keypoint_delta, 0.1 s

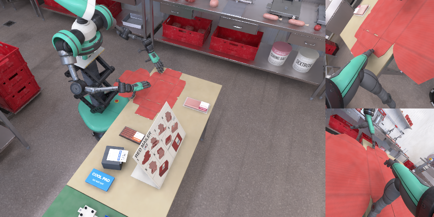R -160 1299 1264, 23 95 20, 73 -31 61, 96, tips 15 -37 105, 21 130 107, 4 131 108, -13 131 104, -31 124 85. L -77 1310 1576, -12 98 14, -70 -18 69, 96, tips 22 31 114, 27 -143 97, 3 -151 104, -18 -145 98, -38 -123 85. Base. Camera 2119, 1 77 64, 100 -1 0

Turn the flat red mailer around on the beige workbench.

R509501510499501500499500500t500501500i500500500m500500500r500499499l500501499 L506506490495495505493502505t500500500i500499499m503506507r500500500l500500500 B500500500
